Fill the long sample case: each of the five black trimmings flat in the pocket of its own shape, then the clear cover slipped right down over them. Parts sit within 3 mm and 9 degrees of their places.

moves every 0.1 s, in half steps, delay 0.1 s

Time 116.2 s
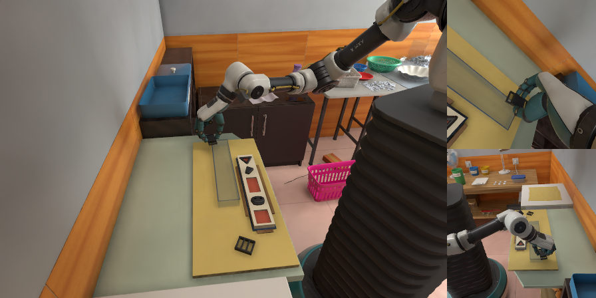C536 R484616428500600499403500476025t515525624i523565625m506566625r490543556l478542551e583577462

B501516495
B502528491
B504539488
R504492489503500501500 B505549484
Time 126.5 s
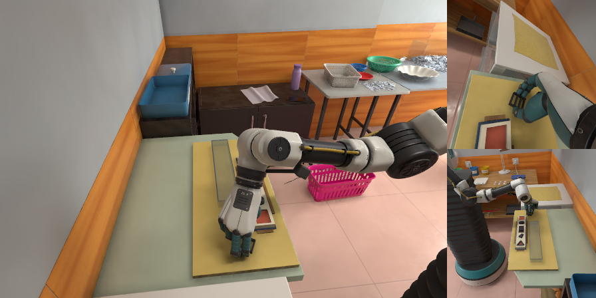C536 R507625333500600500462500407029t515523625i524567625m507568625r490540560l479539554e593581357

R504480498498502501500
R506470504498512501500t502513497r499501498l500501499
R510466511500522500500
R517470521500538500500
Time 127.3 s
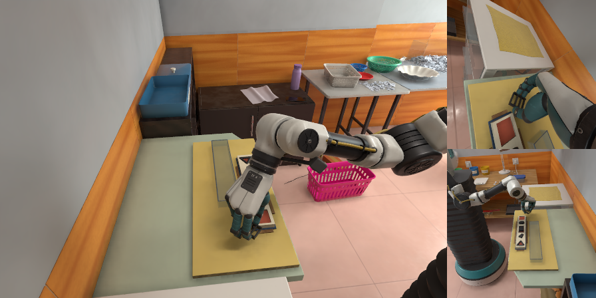C536 R511618338500600500432500426029t515523624i524567625m507568625r490542556l478541551e603586364

R524492533500564500500
R524494531500562500500
R523496529500560500500
R518500525502550499500
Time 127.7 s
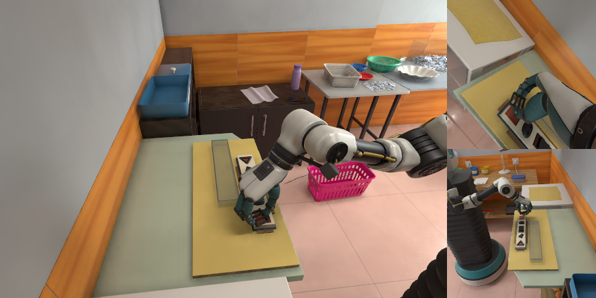C536 R516617346500600499407499463029t515523624i524567625m507568625r490542556l478541551e614590366

R516504519502538499500
R510508511502524499500
R507512506500512500500
R503508501
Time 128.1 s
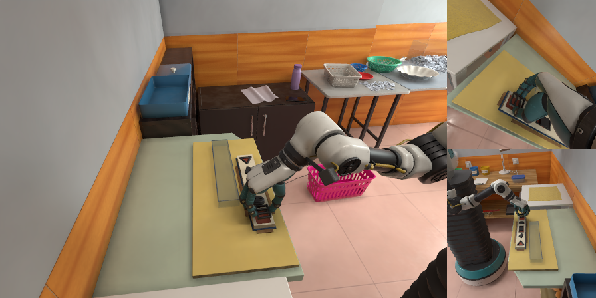C536 R519618350500600500400500491029t515523624i524567625m507568625r490542556l478541551e619592364

hold
hold
hold
R502504499502500499500
R502510499
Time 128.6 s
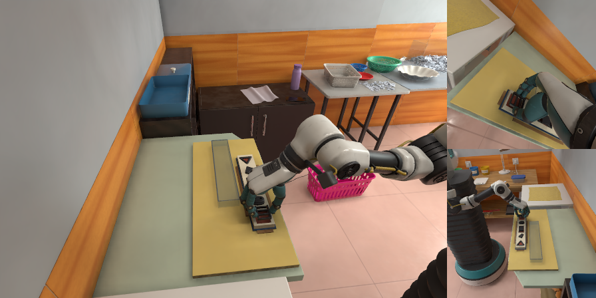C536 R519619350500600500400500493029t515523624i524567625m507568625r490542556l478541551e619593364

R501510497
R499506498500498500500
R501504497
R502500499
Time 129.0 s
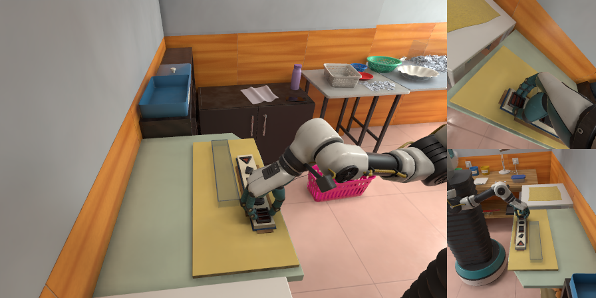C536 R519621350500600500400500492029t515523624i524567625m507568625r490542556l478541551e620593363

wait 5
R501500497
hold
hold
Rt500510498i500495499m499495498
Rt500503500i500498500m500498500
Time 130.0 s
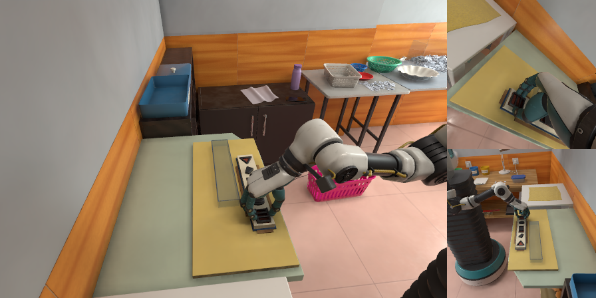C536 R519622350500600500400500492029t515523624i524567625m507568625r490542556l478541551e620593363

Rt500499500i500501500m500501500
Rt500497500i500504500m500504500
Rt500496500i500506500m500506500
Rt500493499i500512500m500511500r500500503l500500503
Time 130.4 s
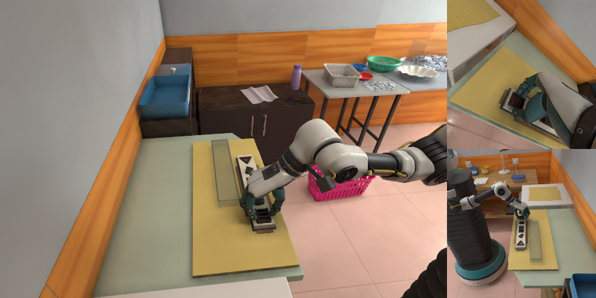C536 R519622350500600500400500492033t515521625i524568625m506569625r490542556l478541551e620593363

Rt500495500i500512500m500510500r500499504l500499503
Rt500498500i500508500m500509500r500498507l501498506
R499494498i500501500m500501500r500499504
R501486497i500498500m500498500r500501503l500500503
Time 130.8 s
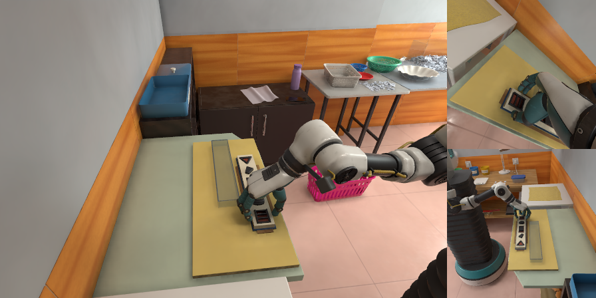C536 R519622350500600500400500492050t515515624i524580625m506580625r490541560l478540554e620593363

R502476499r500500502l500500502
R501462506r500499503l500500502
R499456516
R500466522
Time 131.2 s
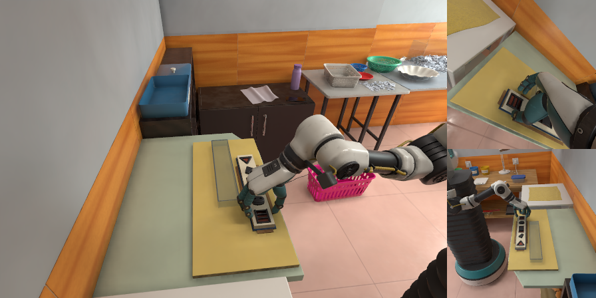C536 R519618351500600500400500492048t515516625i524578625m506578625r490541564l478540558e619592364

R500482522
R501494515
hold
hold
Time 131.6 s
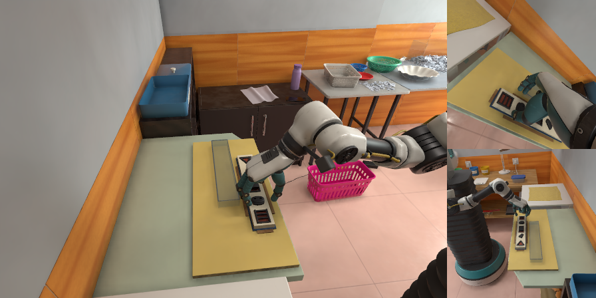C536 R518614355500600500400500492047t515516625i524578625m506578625r490540566l479540559e617590371

hold
R501490502
R501484511
R498484532
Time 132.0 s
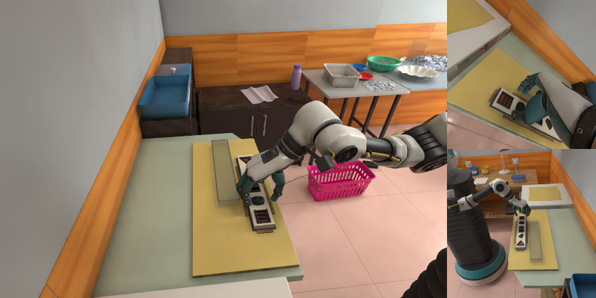C536 R519614355500600500400500492047t515516625i524578625m506578625r490540566l479540559e617590371

R497488555
R495492582
R493494596
R492494595
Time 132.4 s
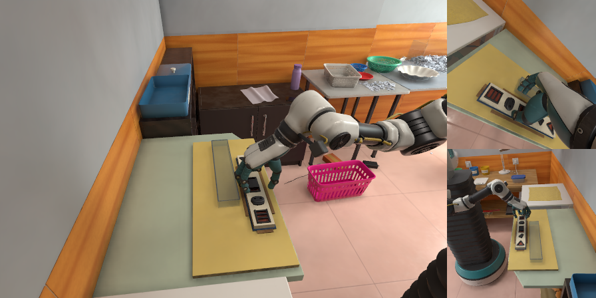C536 R518612366500600500400500492047t515516625i524578625m506578625r490540566l479540559e618584385

R495494578
R497496555
R499496531
R500496513
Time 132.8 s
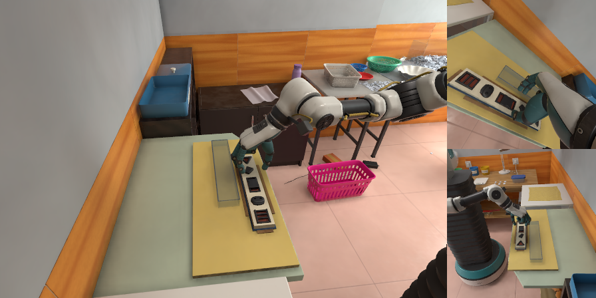C536 R516611383500600500400500492047t515516625i524578625m506578625r490540566l479540559e619572401

hold
hold
R495498503t500494500i500506500m500506500
R484498508t500489500i500511500m500511500
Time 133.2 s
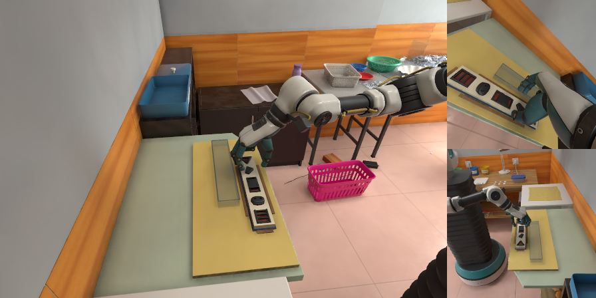C536 R516611385500600500400500492047t515516625i524578625m506578625r490540566l479540559e619570403

R468498517
R455498526501498502500
R437500535
R425502542501498502500
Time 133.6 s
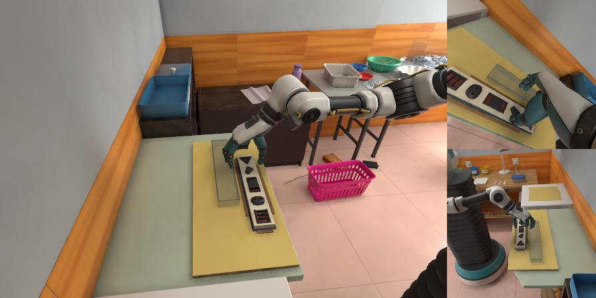C536 R510611389500600500400500492068t515505625i524589625m506589625r490540566l479540559e614571399

R432508539500498500500
R448514529
R472520516
R491518504
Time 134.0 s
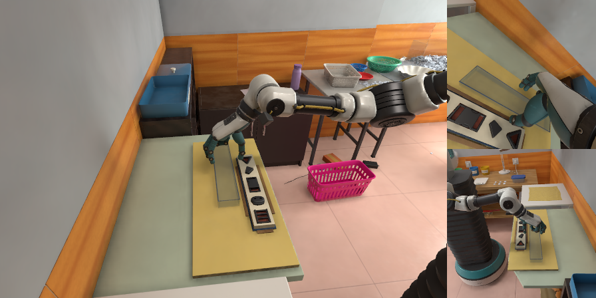C536 R496614396500600499400500490069t515505625i524589625m506589625r490540566l479540559e600571390

R502510499
hold
hold
hold
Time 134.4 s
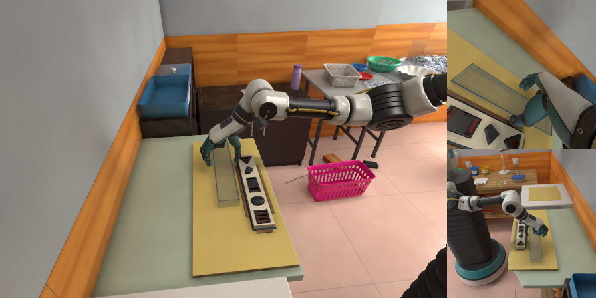C536 R495617397500600500400500490069t515505625i524589625m506589625r490540566l479540559e598571388

hold
hold
hold
R504494498
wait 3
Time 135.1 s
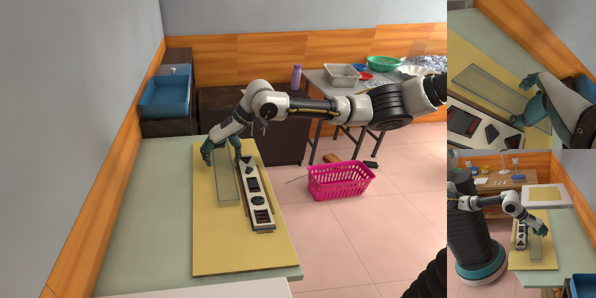C536 R495616397500600500400500490069t515505625i524589625m506589625r490540566l479540559e598571388

R503508501
R503520501
R504524498
R504518498
R504510498
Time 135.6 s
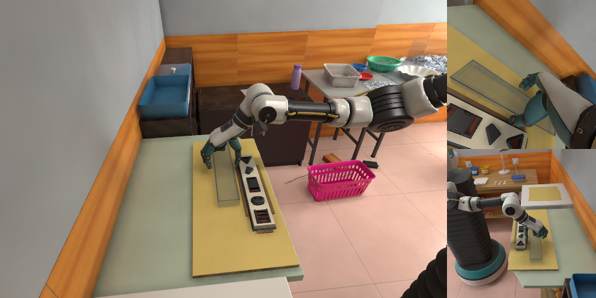C536 R495620397500600500400500490069t515505625i524589625m506589625r490540566l479540559e598572387

hold
hold
hold
Rt500504500i500494500m500495500
hold
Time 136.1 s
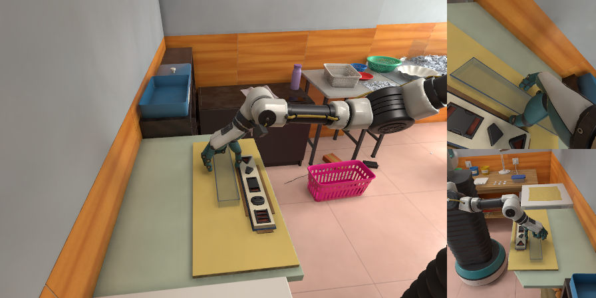C536 R495622397500600500400500490069t515505625i524589625m506589625r490540566l479540559e598572387

Rt500504500i500494500m500495500
Rt500504500i500495500m500495500
Rt500504500i500495500m500495500
Rt500504500i500499500m500495500
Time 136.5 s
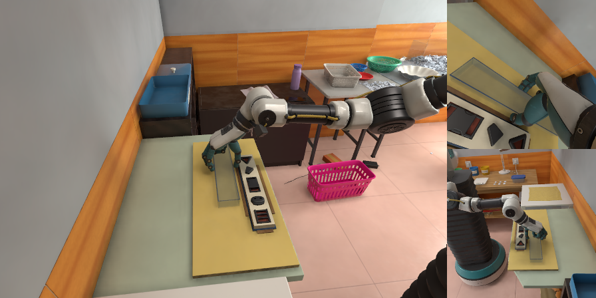C536 R495622397500600500400500490057t515510625i524582625m506582625r490540566l479540559e598572387

Rt500499500i500501500m500495500
Rt500504500i500498500m500499500
Rt501510499i499494500m500496499r500500498l500500498
Rt501516499i499492500m500495499r500500497
Rm500494499l501500497
Rt501516498i500492499m500492498r500500497
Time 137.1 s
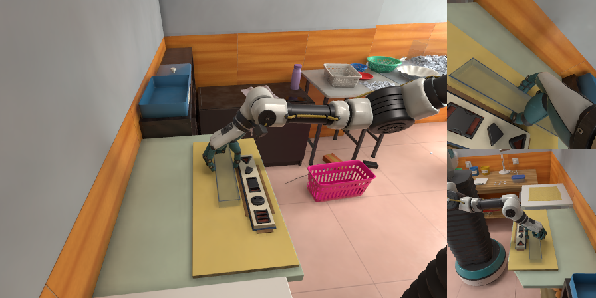C536 R495622397500600500400500490054t515511624i524580625m506580625r490540564l478540558e598572387

R502496499m500492499r500500497l501501498
Rl501501498
Ri499492499r500500497l500500498
R502494499l500500498
R504488498
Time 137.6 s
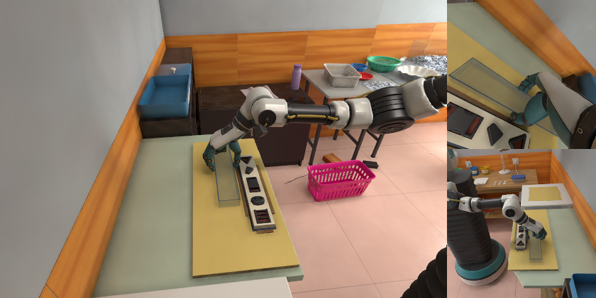C536 R495622398500600500400500490053t515511624i524579625m507580625r490540560l479540554e598572387

R505478496r500501498l500501498
R513464490501500502500
R524454480502500504500
R546458462502500508500r499501499l500501499
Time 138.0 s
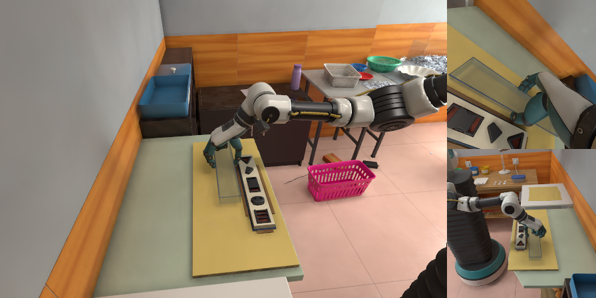C536 R496617396499600500400499490053t515511624i524579625m507580625r490541558l479541552e600572388

R565466445502500510500
R575476435501500511500
R575482433501500511500r500501499
R564492443500500509500
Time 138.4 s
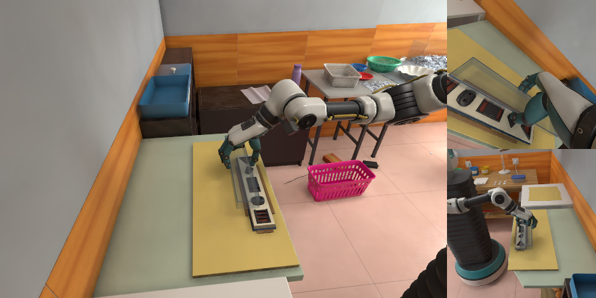C536 R509611386492600502401492491053t515511624i524579625m507580625r490542557l478542551e614573397

R548500457501500506500
R529508473500500504500
R515512484
R504508494
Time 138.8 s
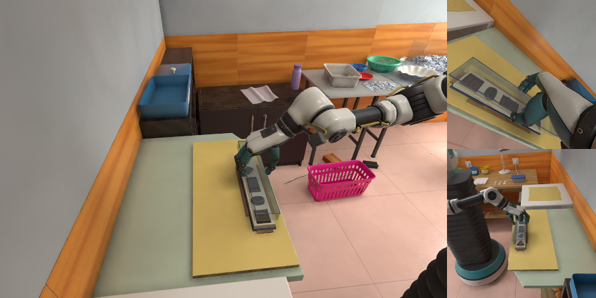C536 R518612378487599503401487491053t515511624i524579625m507580625r490542556l478542551e625575400

R501502497
hold
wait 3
R499498498
hold
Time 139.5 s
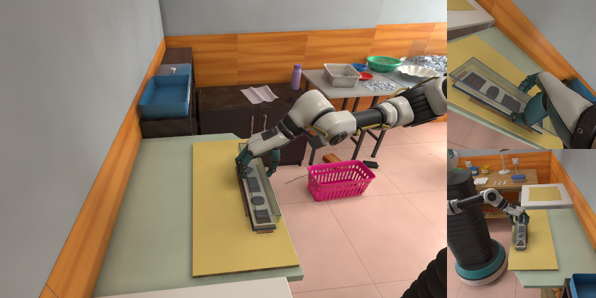C536 R518613378487599502401487491053t515511624i524579625m507580625r490542556l478542551e626576399

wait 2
R499498498
R501502497502498499500
R501506497
R501508497
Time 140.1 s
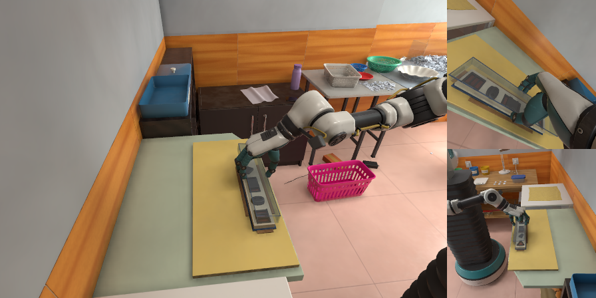C536 R518614378487599502401488490053t515511624i524579625m507580625r490542556l478542551e626576398

R500508500
R500508500
R500506500
R497502499
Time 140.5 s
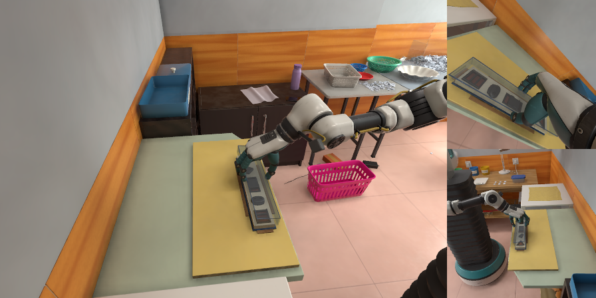C536 R518616378487599503401488490053t515511624i524579625m507580625r490542556l478542551e626577397

R496498502
R496498502
R496500502502500499500
R496502500502500495500t499515498i500492499m499492498r500501499
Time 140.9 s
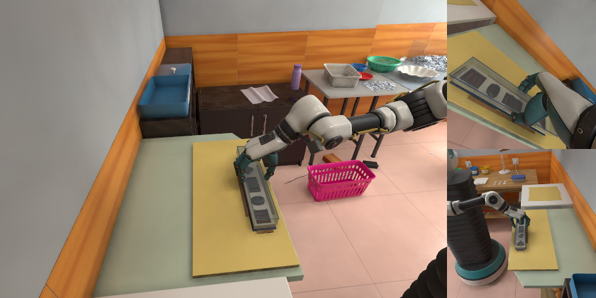C536 R517617379487599503401488490053t515511624i524579625m507580625r490542556l478542551e625578397

R496506500501500488500
R495508498500500487500
R496508497498500487500
R498506496498500490500
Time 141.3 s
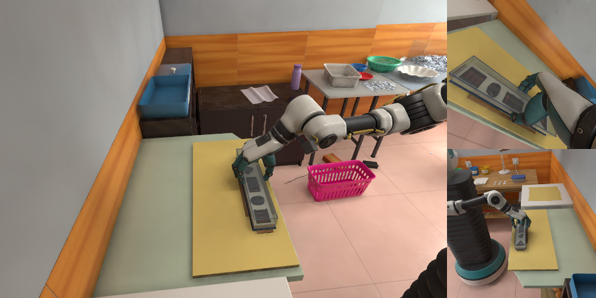C536 R516619379494600503401494490053t515511624i524579625m506579625r490543556l478542551e622579394

R501504497497500495500
R501502497498500496500
R501500497
R501498497
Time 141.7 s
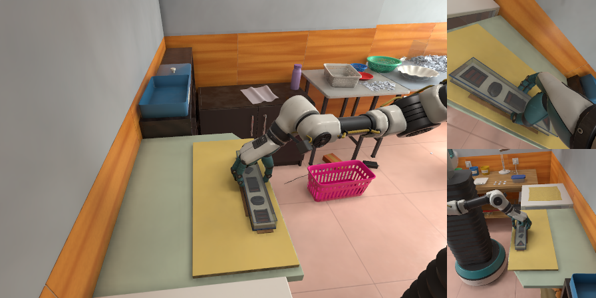C536 R516621379499600502401499490053t515511624i524579625m506579625r490543556l478542551e620579392

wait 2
Rt500508500i500496500m500497499
Rt499500500i500499500m500499500
Rt500498500i500502500m500502500
Rt500496500i500504500m500504500
Rt500491500i500512500m500512500r500499502l500499501
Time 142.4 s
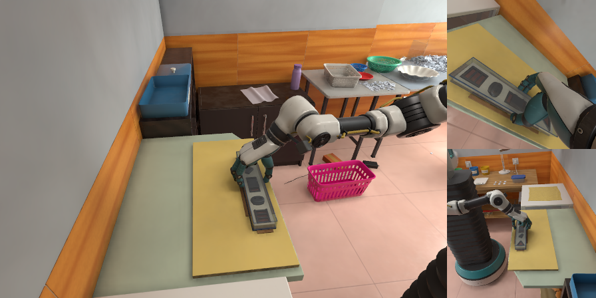C536 R516621379499600502401500490057t515509624i524580625m506581625r490543556l478542551e620579392

Rt500489500i500513500m500513500r500497503l500500503
Rt500493500m500509500r500498506l500499504
Rt500498500i499503500r500499504l501497504
Rr500500503l501498505
